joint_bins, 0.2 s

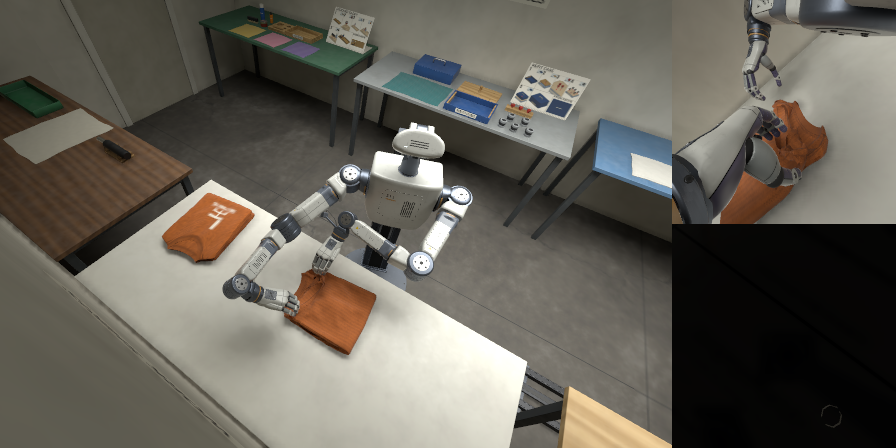R joints 65 39 -34 44 100 -112 -94, 591 -349 97, -5 24 -97, -19 95 25, 62, tips 15 8 124, 21 85 125, 4 85 126, -13 86 121, -27 88 109. L joints 75 -18 -90 99 28 -96 86, 380 -264 95, 19 -9 -98, -90 40 -21, 62, tips 15 -8 124, 21 -85 125, 4 -85 125, -12 -86 122, -27 -88 109. Torso joints 610. Base. Camera 1034 -132 1183, -63 -9 -77, -22 97 7

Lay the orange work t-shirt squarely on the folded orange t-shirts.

129 128 127 127 127 127 127 165 128 128 128 128 128 128 128 128 128 128 128 128 128 128 128 128 127 128 128 128 126 128 165 128 128 128 128 128 128 128 128 128 128 128 128 128 128 128 128 128 128 128
